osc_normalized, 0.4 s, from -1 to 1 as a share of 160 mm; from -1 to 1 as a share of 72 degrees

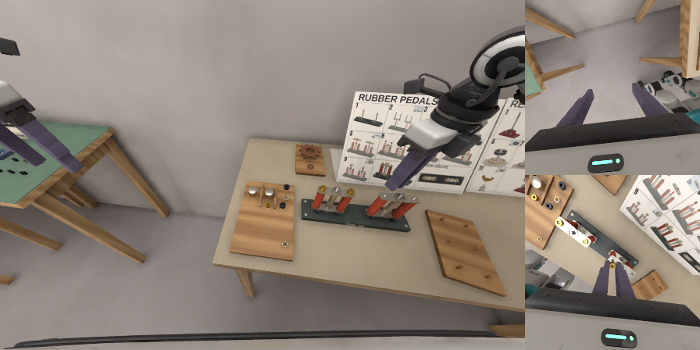R 410 -327 171, 0 0 -100, 34 -94 0, 14. L 434 453 229, 0 0 -100, -22 -98 0, 92. Base. Head -1 48. Camera 149 -1 498, 67 -1 -75, -2 -100 0

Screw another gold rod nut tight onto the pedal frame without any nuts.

[-0.004, -0.006, -0.147, 0.003, 0.001, 0.134, 1.00, 0.000, 0.000, 0.000, 0.000, 0.000, 0.000, -0.44, 0.000, 0.000, 0.000, 0.000, 0.000]
